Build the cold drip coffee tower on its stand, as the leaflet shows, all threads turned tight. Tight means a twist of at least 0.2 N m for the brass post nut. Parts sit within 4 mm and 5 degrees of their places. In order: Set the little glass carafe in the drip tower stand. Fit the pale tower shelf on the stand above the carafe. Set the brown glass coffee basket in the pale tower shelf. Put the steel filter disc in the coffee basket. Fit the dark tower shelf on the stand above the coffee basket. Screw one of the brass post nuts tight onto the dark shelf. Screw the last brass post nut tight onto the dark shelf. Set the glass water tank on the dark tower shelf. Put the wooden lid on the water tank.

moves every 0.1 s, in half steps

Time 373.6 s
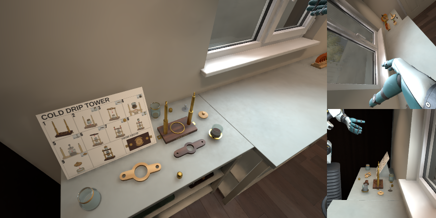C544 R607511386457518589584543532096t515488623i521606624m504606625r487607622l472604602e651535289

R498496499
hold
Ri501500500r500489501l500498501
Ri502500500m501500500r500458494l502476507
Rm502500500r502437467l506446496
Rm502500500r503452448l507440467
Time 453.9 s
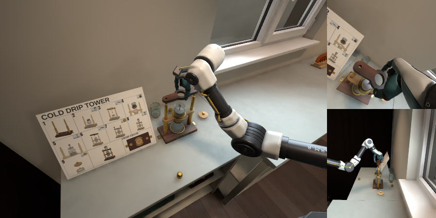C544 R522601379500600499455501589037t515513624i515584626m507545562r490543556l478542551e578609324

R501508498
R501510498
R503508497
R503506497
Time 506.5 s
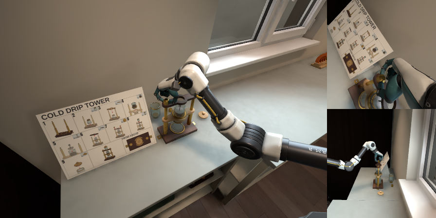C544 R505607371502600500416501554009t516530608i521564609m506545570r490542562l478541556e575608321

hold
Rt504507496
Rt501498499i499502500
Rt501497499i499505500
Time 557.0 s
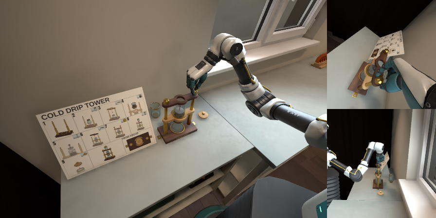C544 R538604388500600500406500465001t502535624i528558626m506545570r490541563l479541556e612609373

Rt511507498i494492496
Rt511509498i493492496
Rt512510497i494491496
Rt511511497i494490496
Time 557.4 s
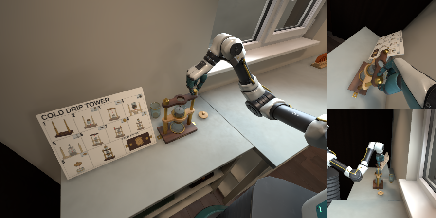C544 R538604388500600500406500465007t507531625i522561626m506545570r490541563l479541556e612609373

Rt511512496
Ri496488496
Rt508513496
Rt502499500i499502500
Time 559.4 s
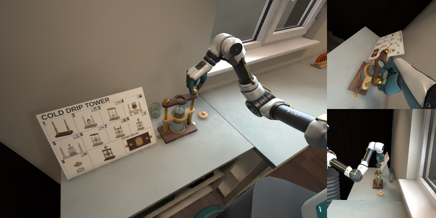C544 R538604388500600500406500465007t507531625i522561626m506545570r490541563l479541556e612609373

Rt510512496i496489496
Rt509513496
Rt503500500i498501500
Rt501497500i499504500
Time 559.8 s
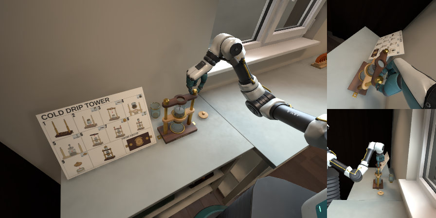C544 R538604388500600500406500465011t514529625i516563626m506545570r490541563l479541556e612609373

R501496496t500496500i499505500
Rt497497500i503503500
Rt491500500i508500500
Rt487504500i513495500
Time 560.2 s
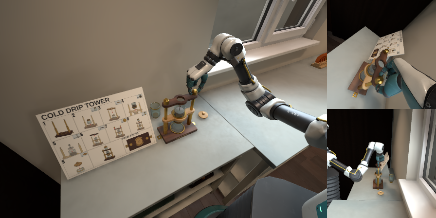C544 R538604388500600500406500465016t511525625i519568626m506545570r490541563l479541556e612609373

Rt487507500i512493500
Rt494508499i506493499
Rt503510499i498491498
Rt509512499i494488497
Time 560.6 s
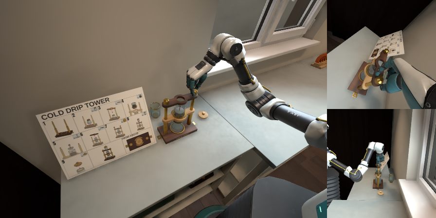C544 R538604388500600500406500465003t500534624i530559625m506545570r490541563l479541556e612609373

Rt510512499i494488497
Rt511507499i495491497
Rt511507499i494492497
Rt512507498i494492496
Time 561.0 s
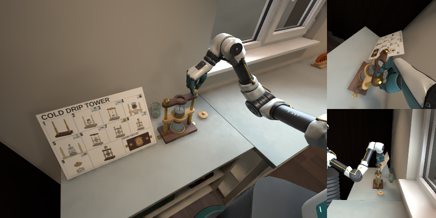C544 R538604388500600500406500465003t503534624i527559626m506545570r490541563l479541556e612609373

Rt512509498i494491496
Rt511510497i494491496
Rt511511497
Rt511512496i496489496
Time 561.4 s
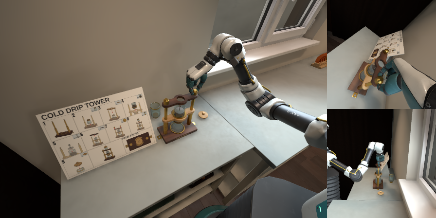C544 R538604388500600500406500465009t509530625i520562626m506545570r490541563l479541556e612609373

Ri497488496
hold
Rt502498500i498503500
Rt501496500i499505500
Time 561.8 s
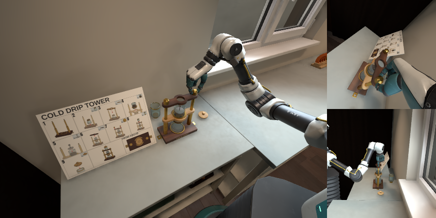C544 R538604388500600500406500465011t514528625i515563626m506545570r490541563l479541556e612609373

Rt499496500i501505500
Rt493499500i506502500
Rt488503500i512498500
Rt486507500i513494500
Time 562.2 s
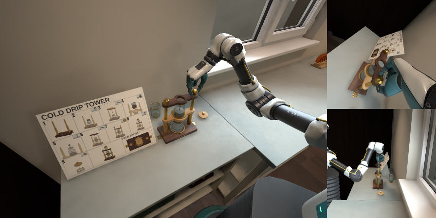C544 R538604388500600500406500465015t508526625i522567626m506545570r490541563l479541556e612609373

Rt491508500i508493500
Rt499509499i501491499
Rt507511498i495489497
Rt510512498i493488496
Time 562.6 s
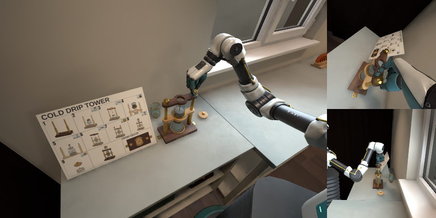C544 R538604388500600500406500465001t501535624i529558625m506545570r490541563l479541556e612609373

Rt511507499i495491497
hold
Rt512507499i496491497
Rt512507498i494491496
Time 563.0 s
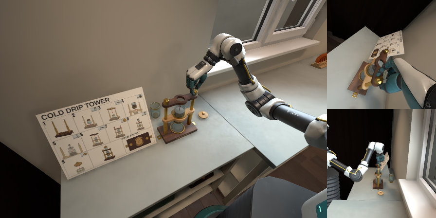C544 R538604388500600500406500465003t503534624i527559626m506545570r490541563l479541556e612609373

Rt512508498i493491496
Rt513509497i494490496
Rt512511497i495489496
Rt511512496i496489496
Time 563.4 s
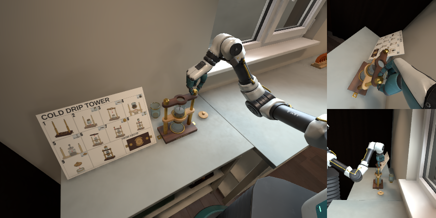C544 R538604388500600500406500465009t510530625i519562626m506545570r490541563l479541556e612609373

hold
Rt503499500i498501500
Rt501496500i499504500
Ri500505500
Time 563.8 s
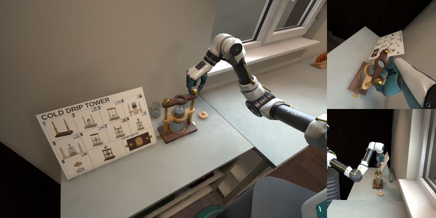C544 R538604388500600500406500465013t514527625i515565626m507545570r490541563l479541556e612609373

Rt496498500i504503500
Rt490501500i510499500
Rt486505500i513495500
Rt488507500i511493500
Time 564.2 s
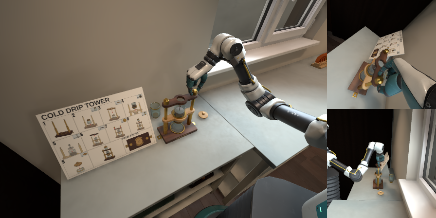C544 R538604388500600500406500465013t505527625i525565626m506545570r490541563l479541556e612609373

Rt496508499i504492499
Rt505511499i498490498
Rt510513499i494488497
Rt511508500
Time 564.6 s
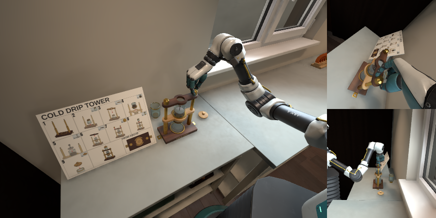C544 R538604388500600500406500465001t501535624i529558625m506545570r490541563l479541556e612609373

Rt511507499i495491497
Ri494491497
Rt512508498i494491496
Rt512508498i493491496
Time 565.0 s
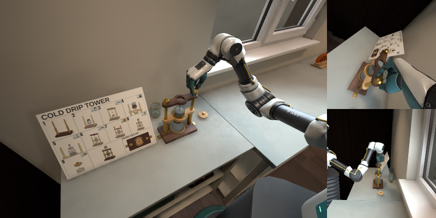C544 R538604388500600500407500465004t504533625i526559626m506545570r490541563l479541556e612609373

Rt513510497i494491496
Rt512511497i494490496
Rt511512496i496489496
Rt509513496i497488496
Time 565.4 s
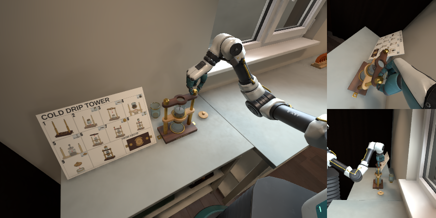C544 R538604388500600500406500465010t512529625i518563626m506545570r490541563l479541556e612609373

Rt503500499i497501499
Rt502498500i499503500
Rt501496500i500505500
Rt498497500i502503500
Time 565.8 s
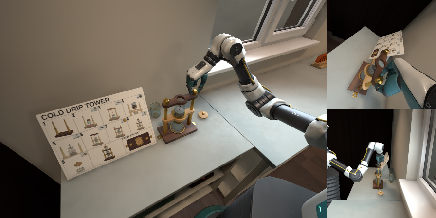C544 R538604388500600500406500465014t515526625i515566626m507545570r490541563l479541556e612609373

Rt492499500i508501500
R501498498t487504500i512497500
Rt487507500i513493500
Rt492508499i507493499
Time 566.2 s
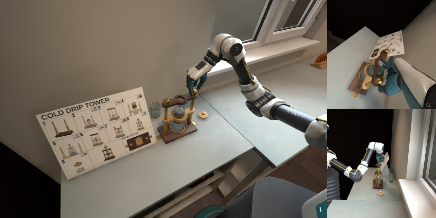C544 R539604388500600500406500465011t502528625i528564626m506545570r490541563l479541556e612609373

Rt501510499i500491498
Rt508512499i494489497
Rt510512499i493488497
Rt511507500i495491498
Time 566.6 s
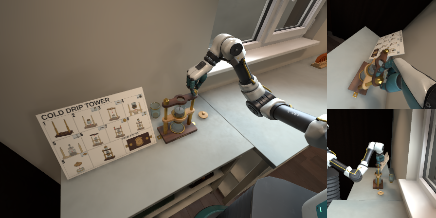C544 R539604388500600500406500465001t501535624i528558625m506545570r490541563l479541556e612609373

Rt511507499i495491497
Rt512507498i495491496
Ri494491496
Rt512509497i494491496
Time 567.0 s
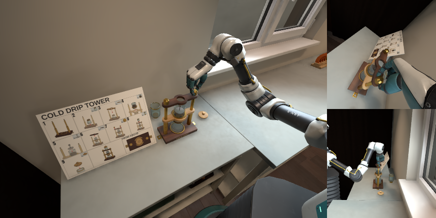C544 R538604388500600500407500465006t506532625i525560626m506545570r490541563l479541556e612609373

Rt511511497i494490496
Rt510512496i495489496
Rt509513496
Ri499488496
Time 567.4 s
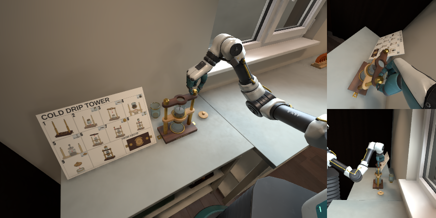C544 R538604388500600500406500465010t513529625i517563626m506545570r490541563l479541556e612609373

Rt502499500i498502500
Rt501496500i499505500
Rt500496500
Rt495498500i505502500
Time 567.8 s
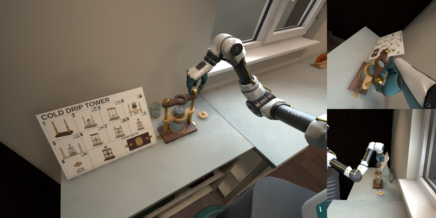C544 R539604388500600500406500465015t515526625i515567626m506545570r490541563l479541556e613609373

Rt489502500i511498500
Rt486506500i513494500
Rt490508499i510493499
Rt498508499i503492499
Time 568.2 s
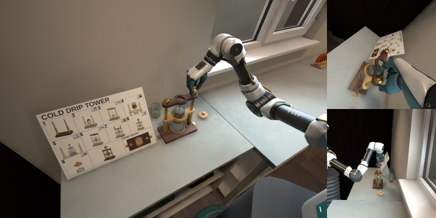C544 R539604388500600500406500465008t500530625i530562625m506545570r490541563l479541556e612609373

Rt505510499i496490498
Rt509512499i493488497
Rt510508500i494491498
Rt511508499i495491497
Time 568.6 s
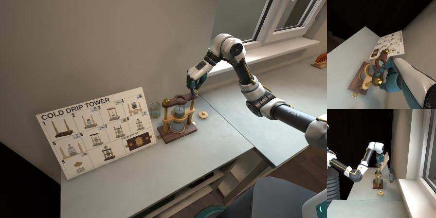C544 R539604388500600500406500465002t502534625i527558626m506545570r490541563l479541556e612609373

Ri495491496
Rt511508498i495491496
Rt511509497i494491496
Rt512510497i494490496
